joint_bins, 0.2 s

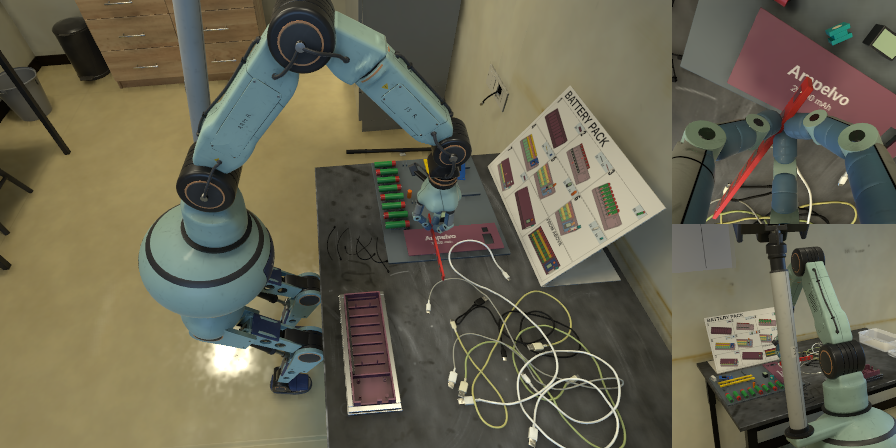R joints 5 21 106 1 42 -5, 451 -38 99, 1 0 -100, 100 0 1, 2, tips 0 -10 146, 6 5 145, -7 5 145. Torso joints 185. Base. Camera 213 -659 880, 1 64 -77, 100 -6 -5

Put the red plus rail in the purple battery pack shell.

149 116 151 134 117 102 0 127 129 128 129 127 129 128 128 129 128 128 128 128
